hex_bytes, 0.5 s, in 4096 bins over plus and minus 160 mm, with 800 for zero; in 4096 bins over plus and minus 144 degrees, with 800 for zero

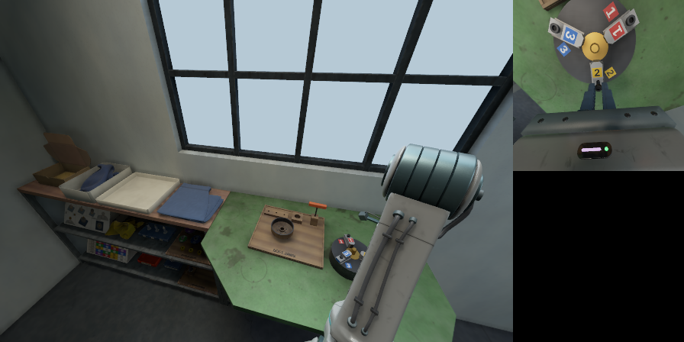R 442 627 418, 0 100 2, 57 -2 82, 12. Base. Camera 735, 0 53 85, 100 0 0

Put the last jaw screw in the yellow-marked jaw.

7FF7F18A27FD802800FF9800800800
